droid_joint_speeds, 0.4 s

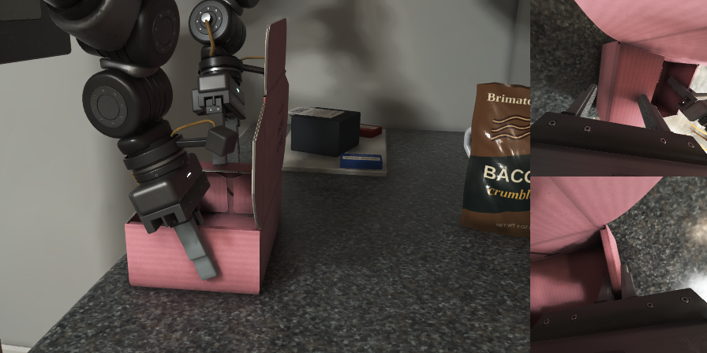R joints 92 18 -118 110 -58 -30 -14, 525 -116 34, 38 8 -92, 22 -98 0, 9. L joints 93 30 -110 125 -50 -21 8, 455 98 92, 22 -37 -90, 14 -90 41, 73. Torso joints 843. Base. Camera 787 -646 333, -32 89 -31, 94 34 0

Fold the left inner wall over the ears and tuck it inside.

[0.00, -0.01, 0.00, -0.01, -0.01, 0.00, 0.01, 0.94, 0.02, -0.38, -0.13, -0.13, -0.30, -0.19, 0.33, 0.49, 0.000, 0.000, 0.000, 0.000]
